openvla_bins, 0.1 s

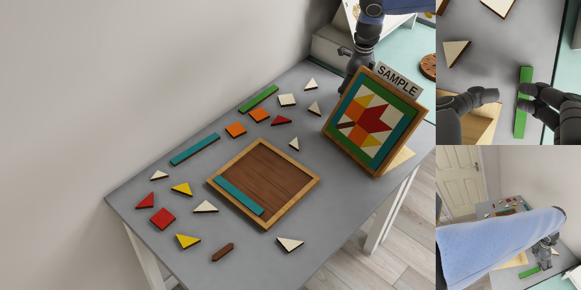R 470 -182 1469, 5 67 74, 73 -53 43, 28, tips 0 -26 159, 15 25 160, -15 25 160. Base. Camera 1045, -6 -67 -74

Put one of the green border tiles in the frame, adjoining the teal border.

137 128 130 128 128 128 47 128 128 128 128 128 128 128 128 128 128 128 128
